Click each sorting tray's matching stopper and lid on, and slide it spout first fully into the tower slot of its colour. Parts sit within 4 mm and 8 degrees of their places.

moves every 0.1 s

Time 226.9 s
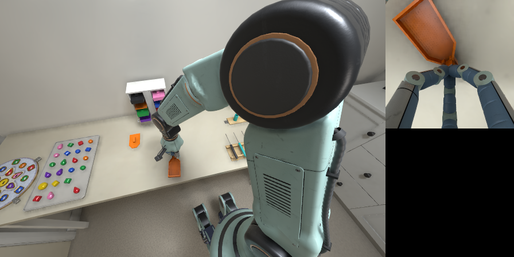C553 R479642322500600500447500585000t500492647i507502646m496502646e524517282

R501498499t500513493i485493492m515492491
R500497500t500511495i487493493m513492493
R500498500t500512494i486493492m514491491
Ri485492491m515491490
Rt500514492i484491489m517490488
R499499500
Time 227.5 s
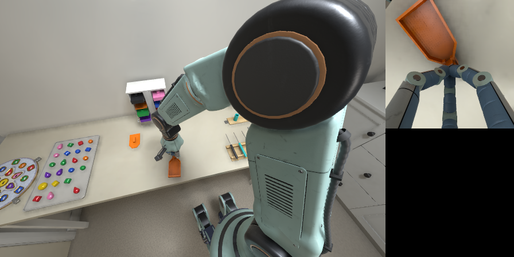C553 R480641322500600500447500585000t500493647i506503647m495503647e524516281

R496495502t500505495i492496493m508495493
R491490504500498500500t500488499i508506499m491505498
R482487507500490500500t500477500i520512500m479512500
R473486509500481500500t500478501i520512501m479513501
R468490512500472500500
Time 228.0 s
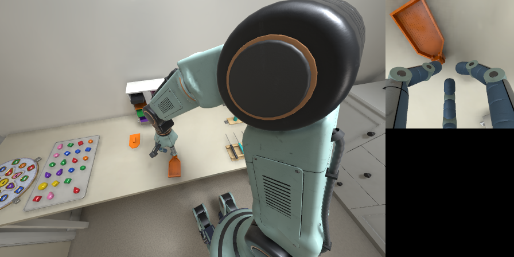C553 R472636325500600500435500576032t500474647i520511646m480511646e522517282

R466495513500465500500m493504500
R466499513500462500500
R466500512500461501500
R467501512500462501500
R467501513501462501500
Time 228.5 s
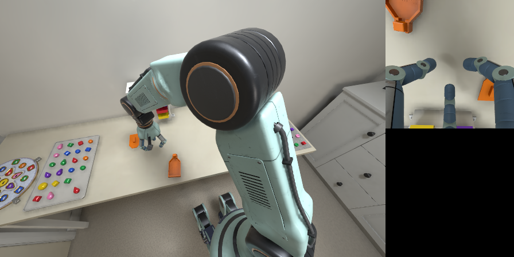C553 R454634332500600499402500517046t500469647i527515646m474515646e511525288

R466500513501461501500
R465500513501461500500
R464502513500461500500
R464504513500463501500
R465507513500471501500
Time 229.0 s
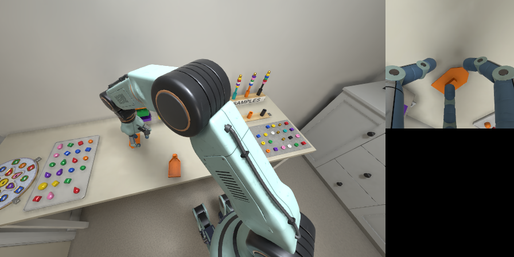C553 R435635339500600499415500448046t500469647i527515646m473515646e499537293

R466511512501481501500
R474511509501490501500
R483508506
R493504503500499500500
R498502501
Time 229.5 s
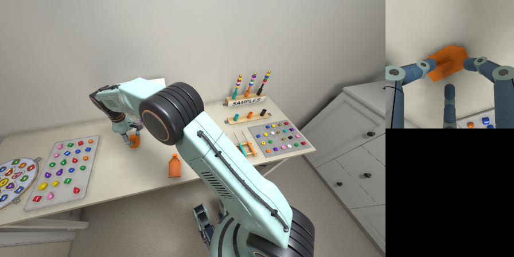C553 R423639343500600500426500432046t500469647i527515646m473515646e490549297

hold
hold
R500503501t500506500i496498500m504498500
R500507502
R500512502t500506500i496498500m504498500
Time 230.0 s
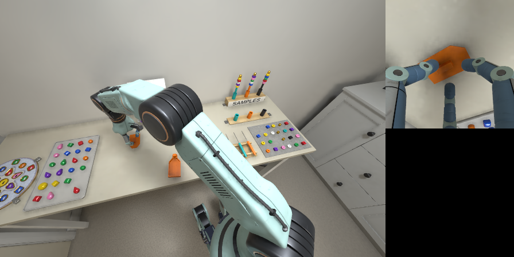C553 R423642344500600500426500432038t500474647i524514646m476514646e490550297

R500514501t500506500i496498500m504498500
R500512501t500506500i496498500m504498500
R500509500t500506500i496498500m504498500
R500505500t500506500i496498500m504497500
Rt500506500i496498500m504497500
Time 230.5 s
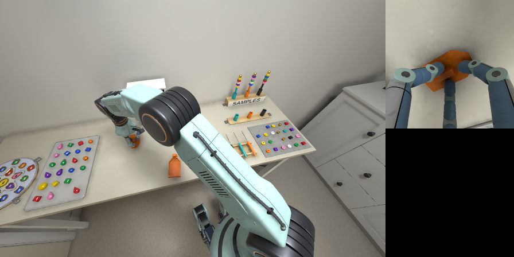C553 R423647344500600500426500432024t500483647i519511647m482511647e489552298

Rt500506500i496498500m504497500
R500501500t500506500i496498500m504498500
Rt500506500i496498500m504498500
Ri496497500m502499500
R499501500t500500499i496497500m500500499
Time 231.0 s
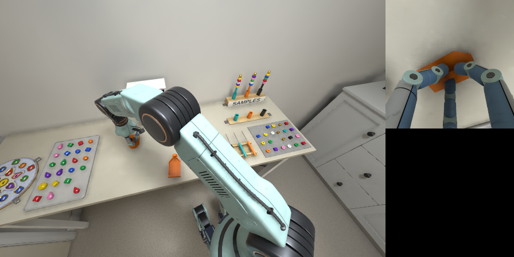C553 R423647344500600500426500432014t500489648i514508647m485509647e488552298

Ri496497500m500499499
Rt500505498i497499498m504497498
Rt500509497i494497497m509495497
R500499500t500510497i494497496m510494496
R500494500
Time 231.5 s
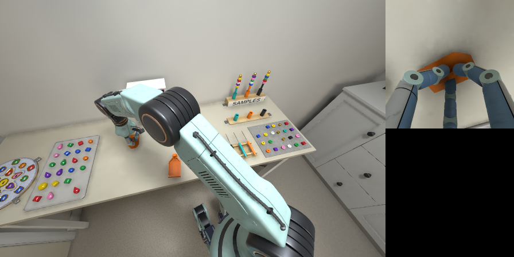C553 R423647344500600500426500432011t500491647i512507646m486510647e488553298

R501486500i494496496m509493495
R502474499500504501500m509492495
R504466497500509500500t500507496i494496496
R509467494500518500500
R514476492500527500500t500508496i493496497m510492495
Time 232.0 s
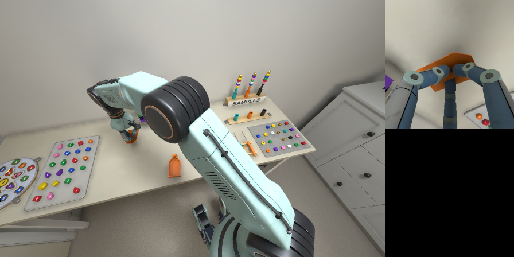C553 R426632342500600500414500448011t500491647i511507645m486510647e493545295

R518487490500533500500i493495496m511491494
R520495489499537499500t500509496i492495496
R520499489499538499500t500509495m512491493
R519500489500538500500
R520500488500539500500
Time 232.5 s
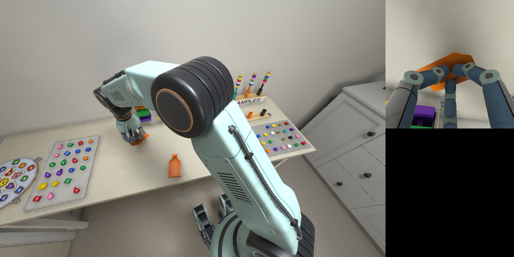C553 R436630336500600501401500515010t500491647i511507646m486509647e501534291

R520500488499538500500
R520500488499538499500
R520500489499538499500
R520499489500538500500m511490494
R520499489500538500500
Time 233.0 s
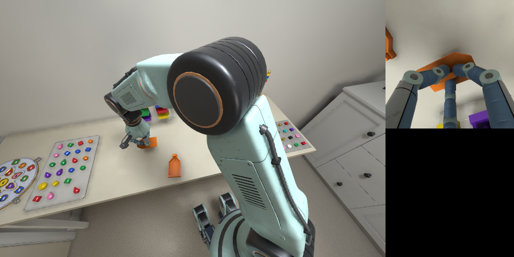C553 R447630330500600501436499576010t500491647i511507646m486509647e508526287

R520500488499538500500
R520500488499538499500
R520500489500539499500
R519500489500539500500
R519500488499538500500
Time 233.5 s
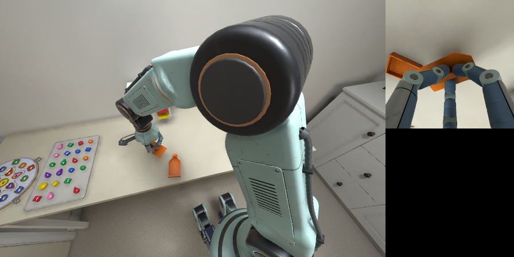C553 R457630324500600500502500600010t500491647i511507646m486509647e516520283

R520499488499538500500
R520499489500539499500
R520500488500538499500
R522502487499538500500
R524504486500537500500
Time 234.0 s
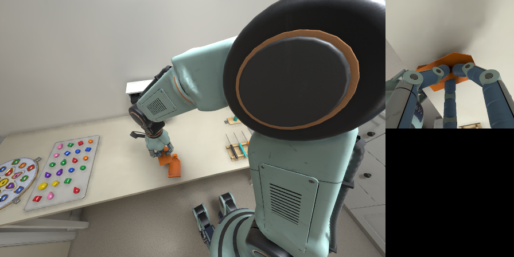C553 R469631317500600500567500574010t500491647i511507646m486509647e524515278

R527510485500530499500
R527515485500520499500
R521513488500511500500
R513510492
R506505496
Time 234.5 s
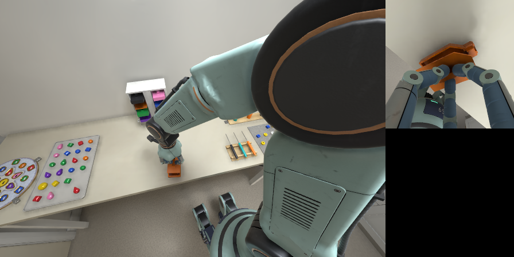C553 R479637311500600500584500554010t500491647i511507646m486509647e529513275

hold
Rt499509496m512490493
hold
R499501500499500500500
R499504500498499500500
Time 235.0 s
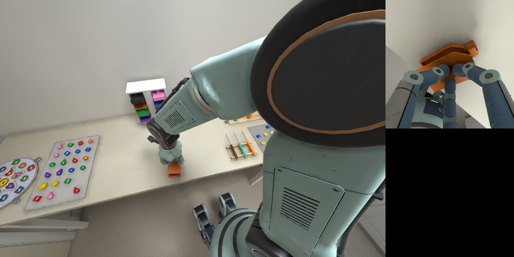C553 R479637310500600499584500555010t500491647i511507646m486509647e529513275

R498508499497498500500
R498511498497498500500t499509495i493496496
R499513499498499500500
R500513500
R501512500
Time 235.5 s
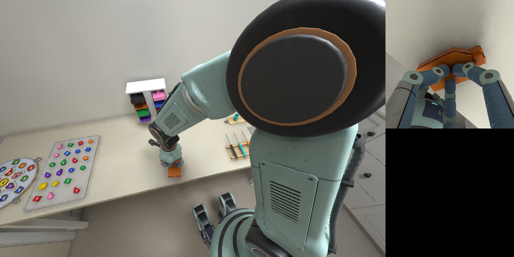C553 R479644310500600496583502556010t500491647i511507646m486509647e525515278

R500511500
R500512499
R500515499t500510495i491494495m512493494
R500517500
R500518500
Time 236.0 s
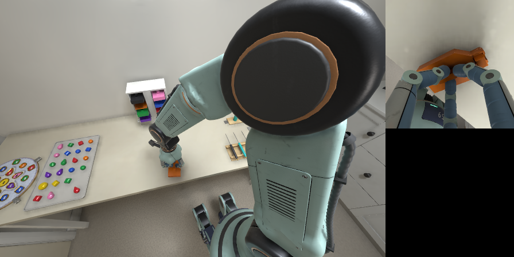C553 R478645310500600496583503556010t500492645i511508645m486510645e523516280

R500517500499500500500
R501512500
R501507500
R500502500
R500497500
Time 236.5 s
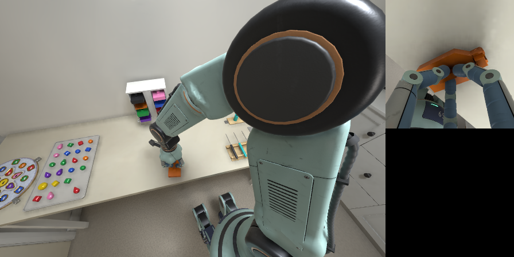C553 R479644310500600495583503556010t500491646i511507645m486510646e524516279

R500497500
hold
hold
Rt500507497i493496497m509493496
R500499500500499500500t500502499i498499499m503498499
Rt500499500i501501500m499501500
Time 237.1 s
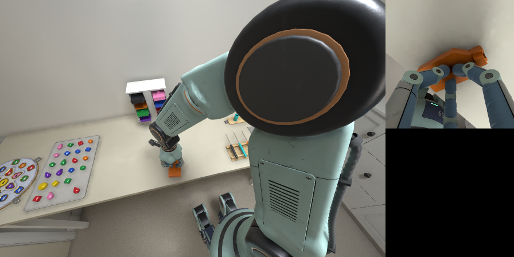C553 R479644310500600495582503557011t500491647i512507646m486510647e524515279

R500499500t500497500i503502500m497502500
R500493500t500495500i504502500m496502500
R500487499500499500500t500485499i510506500m490504499
R500487498502493500500t500487500i507504501m493502500
R501491496504484500500t500491500m497500500
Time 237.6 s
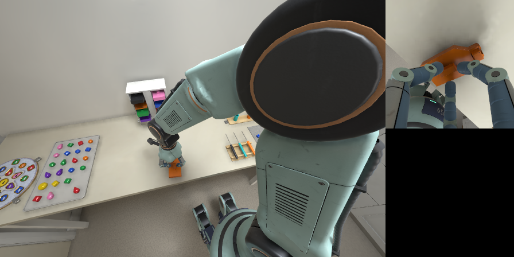C553 R479639309500600496580502561031t500478646i519512646m478514646e527514276

R501495493506474500500t500498500
R501498491507466500500
R501500490508463499500
R502500490508462498500
R502501489508465497500
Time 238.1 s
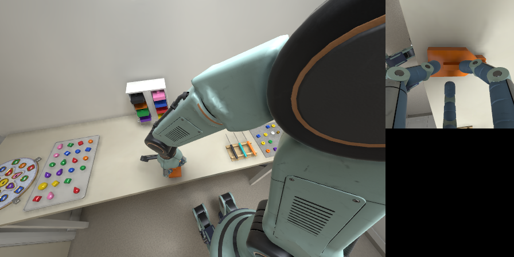C553 R480638305500600510530491595033t500476646i521512647m478513647e530511271

R502502487507468496500
R502503487505478497500
R502503489502489499500
R501502493500495499500
hold
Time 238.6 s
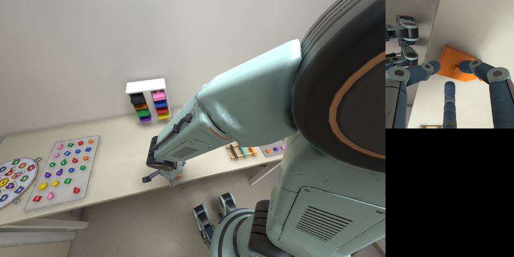C553 R480639300499599517494483598033t500476646i521512647m478513647e531510269

R500501500
hold
R500500500
hold
Ri506503500m494504500
hold
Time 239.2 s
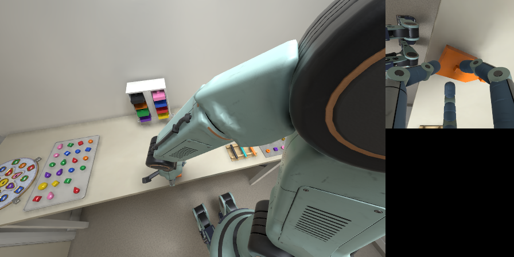C553 R480639300499599517494483598037t500476646i523514647m476514647e531510269

Ri507503500m493504500
Ri507504500m493504500
Ri507504500m492504500
Ri508505500m492504500
Ri508505500m492504500
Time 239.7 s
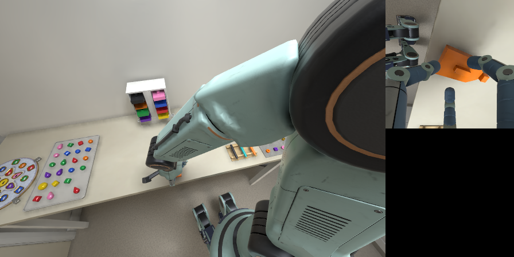C553 R480639300499599517495483598053t500476646i533519647m465520647e531510269

Ri508505500m492504500
Ri508504500m493504500
hold
hold
Ri501501500
hold
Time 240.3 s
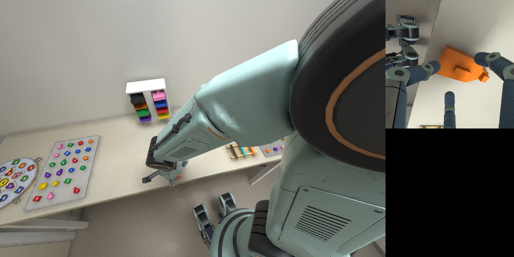C553 R480639300499599517495483598065t500476646i542524647m458524647e531510269

R501502500
R501505500500498500500
R502510500500497500500
R502516500501497501500
R502517500501497500500
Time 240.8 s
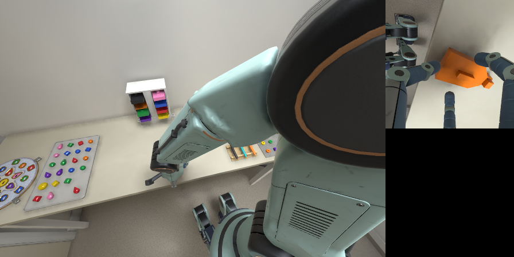C553 R481645300498598518491482598065t500476646i542524647m458524647e529511270

R501513501500498500500
R500507501
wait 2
R500500500
hold
Rt500507500i493496500m508496500
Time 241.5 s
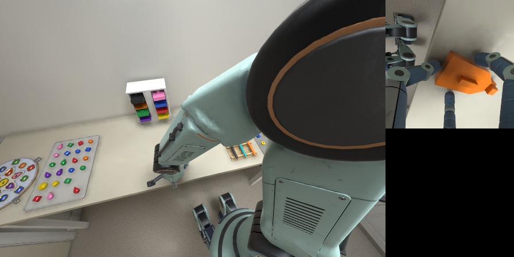C553 R481647300498598517490483598065t500476646i542524647m458524647e526513272

Ri496498502m504498502
Ri496498502m504498502
Ri496498502m504498502
Ri496498502m504498502
Ri495497501m505497501
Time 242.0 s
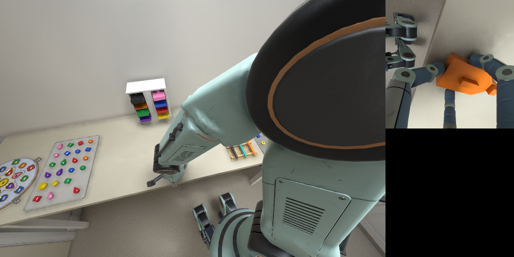C553 R481647300498598517490483598051t500482646i536521650m465521650e526513272

Ri495497501m506497501
Ri494496500m506496500
Ri494497500m507496500
Ri493497500m508496500
Rt500501500
Rt500502500m507497499
hold
R500498500t500503500
R500492500502500500500
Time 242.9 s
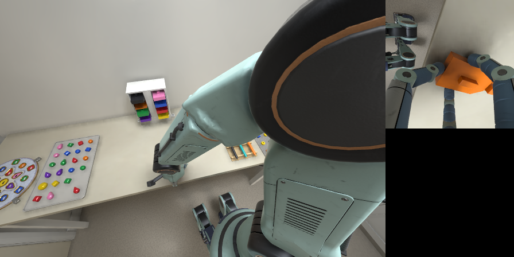C553 R481646300498598518490482598047t500483647i534519651m466518651e526512272

R500484499503500500500
R500477498503500500500
R494474503
R485473513501499500500
R476474525500498500500
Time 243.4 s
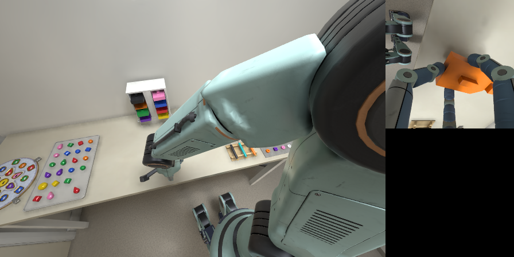C553 R477634304498598521489478597047t500483648i534519651m466518651e533509267

R468473534500497500500
R463473538500497500500
R461472540501497500500
R461472541501496501500
R461473541501496501500
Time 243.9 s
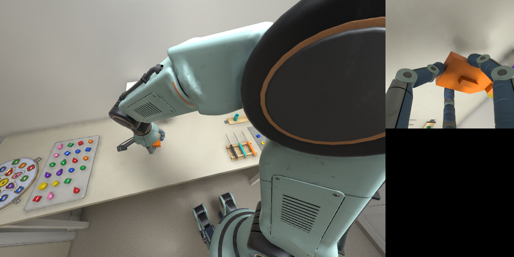C553 R457618325496598521483479596047t500483648i534519651m466518651e526513273

R465475538501497500500
R468477534501497500500
R476482526
R485489516501499501500
R491494509501499501500
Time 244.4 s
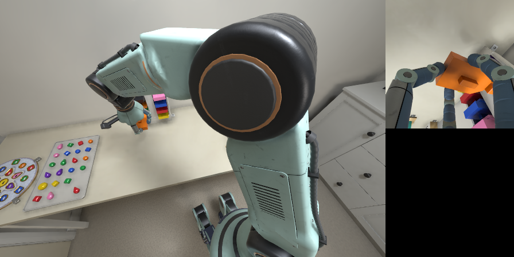C553 R444609339496598521479479595047t500483648i534519651m466518651e516519280

hold
hold
hold
R500499505499500501500
R500499511498500502500
